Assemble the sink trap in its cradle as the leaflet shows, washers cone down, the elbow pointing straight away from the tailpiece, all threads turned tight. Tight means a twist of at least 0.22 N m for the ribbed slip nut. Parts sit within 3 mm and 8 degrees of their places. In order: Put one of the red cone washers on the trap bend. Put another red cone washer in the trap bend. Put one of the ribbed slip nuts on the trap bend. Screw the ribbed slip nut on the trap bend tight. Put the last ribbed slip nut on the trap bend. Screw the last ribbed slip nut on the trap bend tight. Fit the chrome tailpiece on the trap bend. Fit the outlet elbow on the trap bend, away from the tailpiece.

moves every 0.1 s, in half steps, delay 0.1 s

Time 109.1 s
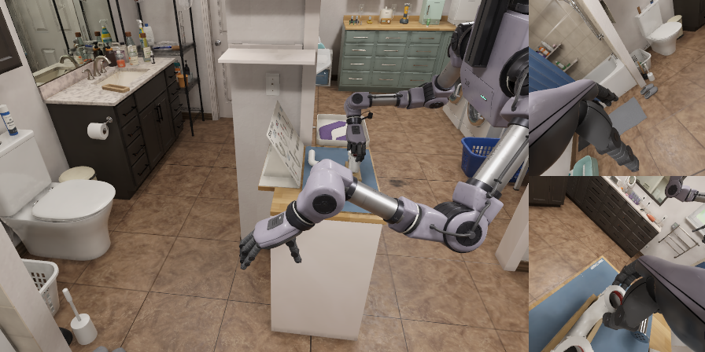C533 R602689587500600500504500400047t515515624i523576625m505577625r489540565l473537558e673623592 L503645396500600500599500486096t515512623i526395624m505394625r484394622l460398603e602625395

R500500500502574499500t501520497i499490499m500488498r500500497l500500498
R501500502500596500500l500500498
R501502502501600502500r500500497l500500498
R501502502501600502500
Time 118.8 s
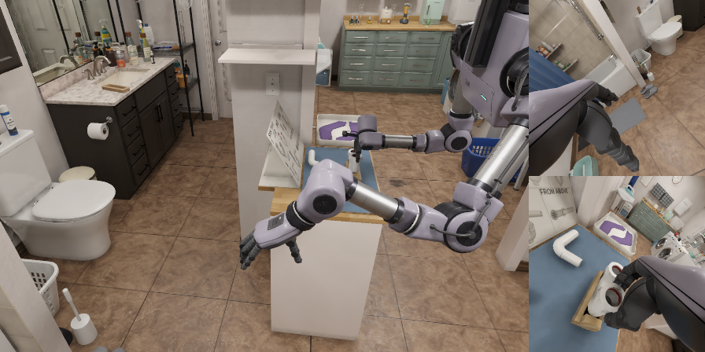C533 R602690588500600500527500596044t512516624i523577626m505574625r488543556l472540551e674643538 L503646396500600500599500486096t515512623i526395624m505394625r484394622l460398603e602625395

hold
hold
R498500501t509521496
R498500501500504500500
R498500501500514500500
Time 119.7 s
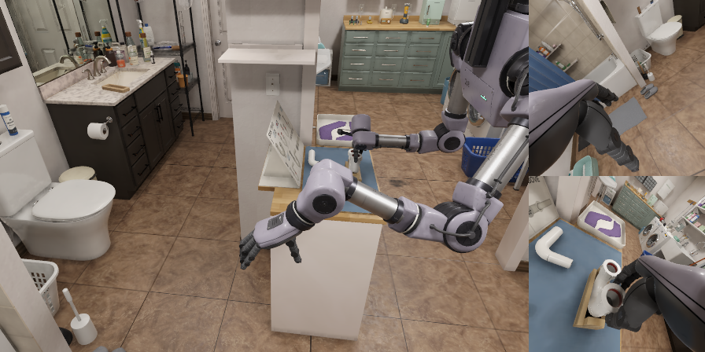C533 R601690588500600500543500590045t511516624i523578626m505575625r488543556l472540551e668644539 L503645396500600500599500486096t515512623i526395624m505394625r484394622l460398603e602625395

Rt513523496i498486498m499492498
Rt508517497i499489498m499495498
Rt501506500i500497500m500499500
Rt498500500i500501500m500501500
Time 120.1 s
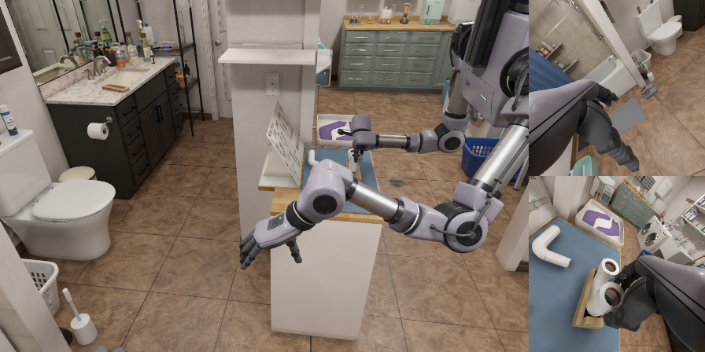C533 R602690587501600500544500590045t514516624i523579626m505573625r488543556l472540551e668644539 L503646396500600500599500486096t515512623i526395624m505394625r484394622l460398603e602625395

Rt499499500i500501500m500501500
Ri500501500m500501500
Rt501499500m500501500
Rt501497500i500503500m500504500
Rt503493500i501507500m500510500r500499503l500499502
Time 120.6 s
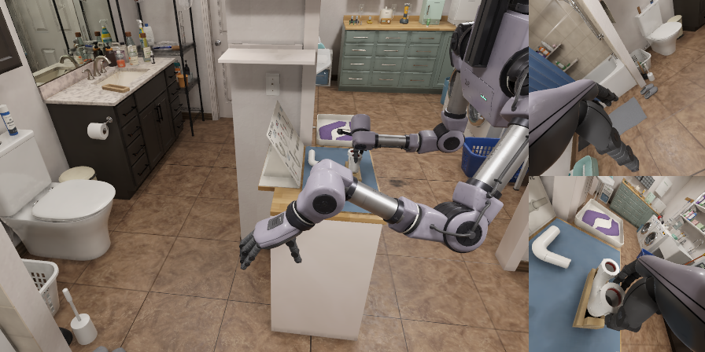C533 R602690588500600500545500589049t511514624i524581626m505575625r488543556l472540551e668644539 L503646396500600500599500486096t515512623i526395624m505394625r484394622l460398603e602625395

Rt504492500m500510500r500498506l501498505
Rt503495500i500503500m500506500r500497507l501497506
R500498500t501500500i500499499r500499506l500498505
R500490500i500497499r500500504l500500504
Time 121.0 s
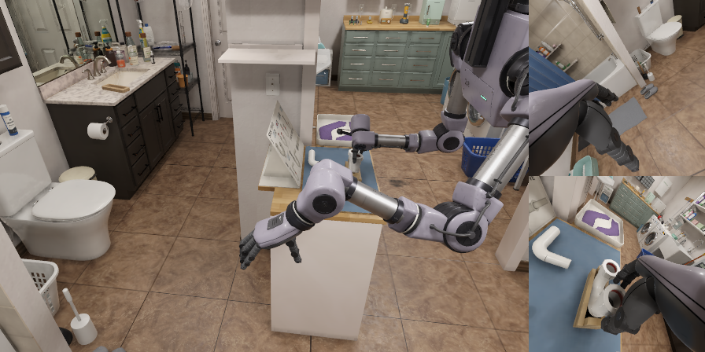C533 R601690588500600500545500589065t515507624i524588626m505585625r489540561l473538555e667644539 L503645396500600500599500486096t515512623i526395624m505394625r484394622l460398603e602625395

R500480500t500503500i500500499m500498500r500500503l500500503
R500470500501496502500t500506500i500498500m500495500
R498466501503490501500t500506500i499495500r500500501
R497474499502480499500t500505500i499494500m500495500
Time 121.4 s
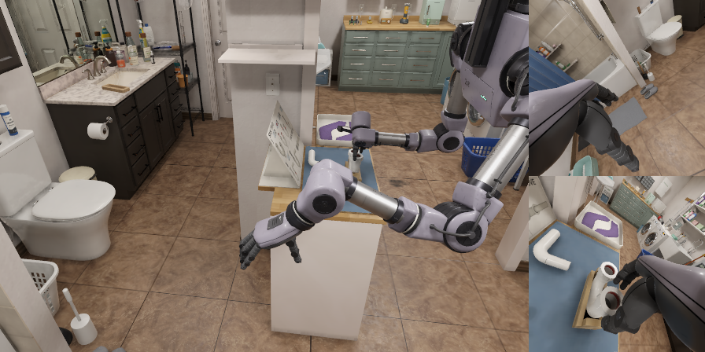C533 R601686588499600500544500590060t515510624i524586625m505583625r489540566l473537560e668644539 L503645396500600500599500486096t515512623i526395624m505394625r484394622l460398603e602625395

R497484497503472501500t500499500i500499500m500500501
R496492495505466503500t500506500i500497501m500497500r500500499l500500499
R492496494505464503500t500501500i500498501m500499500r500501500l500501500
R489496493505464503500t500504500m500497499r500500499l500500499
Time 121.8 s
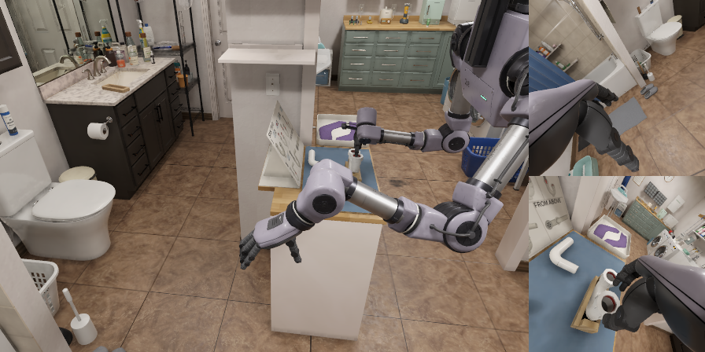C533 R601681587499600502525498597052t515514624i524581625m505580626r489540566l473537560e672644537 L503646396500600500599500486096t515512623i526395624m505394625r484394622l460398603e602625395

R487496494505464503500t500499500i500499500m500499500r500500501l500500501
R487494492503464503500m500500501
R482494491503464503500m500501500
R480492490505464503500
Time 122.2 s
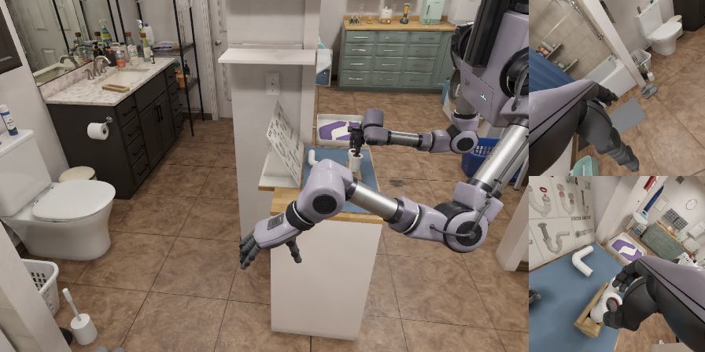C533 R598680586496600505498495600047t515516624i523579626m505578625r489540566l473538560e678643534 L503645396500600500599500486096t515512623i526395624m505394625r484394622l460398603e602625395

R479492488505464503500
R477492488503462503500l500500499
R475492487503462503500
R474490485505464503500
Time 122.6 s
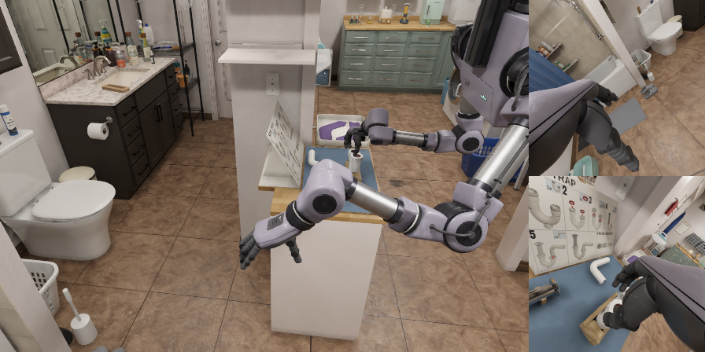C533 R593679583493600507470492595048t515515624i523578626m505578625r489540566l473538560e681642533 L503645396500600500599500486096t515512623i526395624m505394625r484394622l460398603e602625395

R474490485503464503500
R470490487503464503500
R468486485505464503500
R465486482503464503500
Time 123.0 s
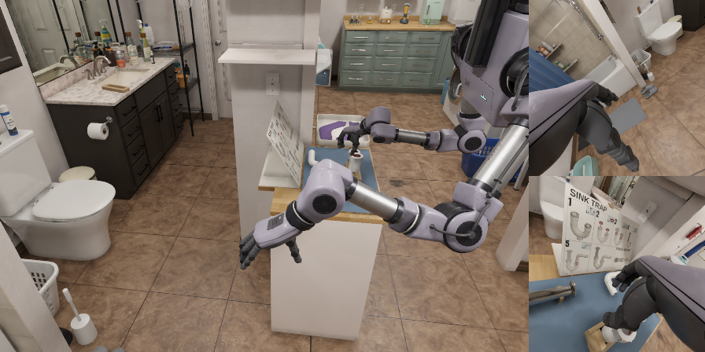C533 R586676580489599508442487581048t515515624i523578626m505578625r489540567l473538559e682642533 L503646396500600500599500486096t515512623i526395624m505394625r484394622l460398603e602625395

R465486482503464503500
R465486482503464503500
R462486481503464503500
R460484481503464503500
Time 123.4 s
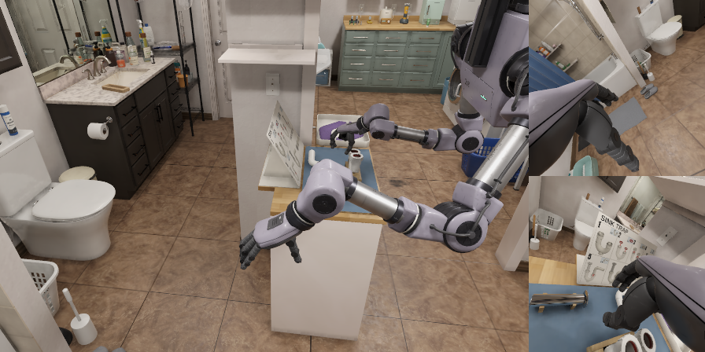C533 R579673576486599507425485564048t515515624i523578626m505579625r489540567l473538559e681642534 L503645396500600500599500486096t515512623i526395624m505394625r484394622l460398603e602625395

R458484480503464503500
R457484478505462503500
R457484478505464503500
R455482479503466503500
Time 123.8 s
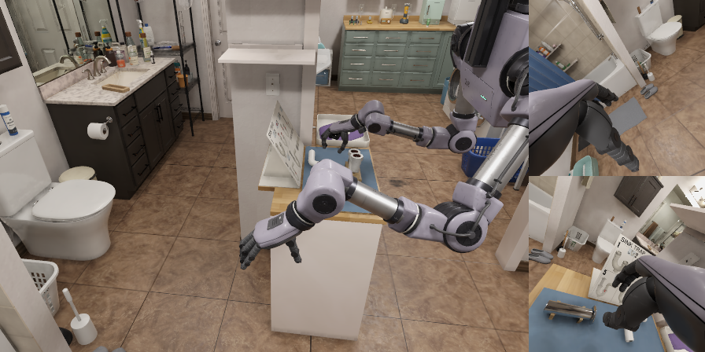C533 R569670572482598506410481540048t515515624i523578626m505579625r489540567l473538559e676643536 L503645396500600500599500486096t515512623i526395624m505394625r484394622l460398603e602625395

R457484478503468501500
R467488483503476501500
R480492490501484502500
R492496496
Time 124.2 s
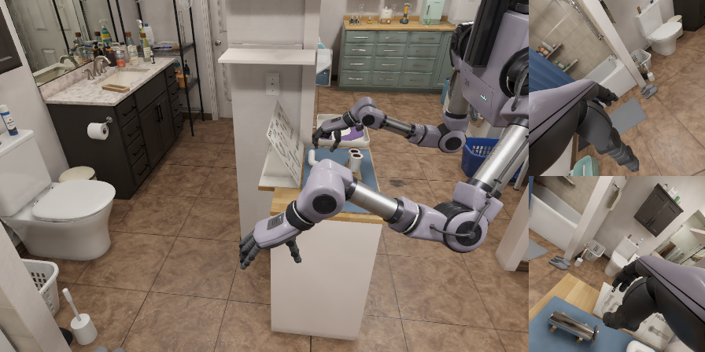C533 R560667567480598505404479518048t515515624i523578626m505579625r489540567l473538559e668644538 L503645396500600500599500486096t515512623i526395624m505394625r484394622l460398603e602625395

R497498499500498500500
hold
hold
hold
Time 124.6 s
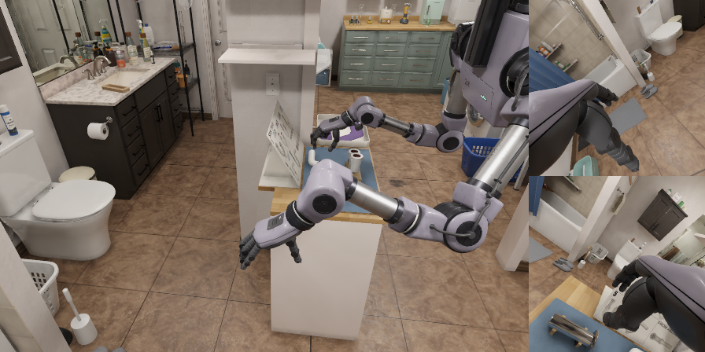C533 R559666567479598504403479515048t515515624i523578626m505579625r489540567l473538559e667644539 L503645396500600500599500486096t515512623i526395624m505394625r484394622l460398603e602625395

R500508500e501506504 L500506500e500506500
R500518500e501518504 L500518500e500518500
R500530500e501532502 L500532500e500532500
R500540500e501538502 L500542500e500540500
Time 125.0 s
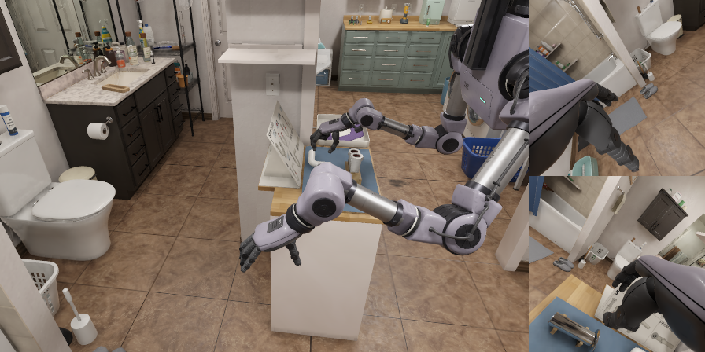C533 R559669567479598504403479515048t515515624i523578626m505579625r489540567l473538559e667646539 L503648396500600500599500486096t515512623i526395624m505394625r484394622l460398603e602627395

R500550500e503540501 L500550500e503544501
R500550500e503540501 L500550500e503544501
R500544500e503540501 L500544500e500542500
R500540500e501542502 L500540500e500542500
